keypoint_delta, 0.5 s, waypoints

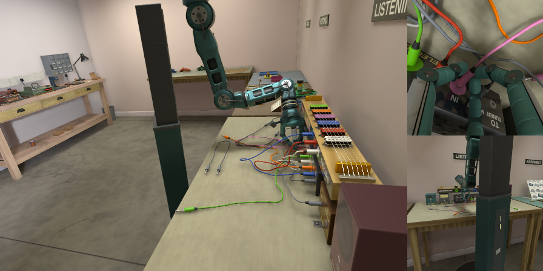R 343 455 920, 12 99 -4, 18 2 98, 12, tips 0 -21 153, 7 4 149, -12 7 150. Base. Camera 505, -4 38 92, 100 10 0

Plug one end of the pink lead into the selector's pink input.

R478509509546486473546491492t500501499i509505504m496503502 B500500500
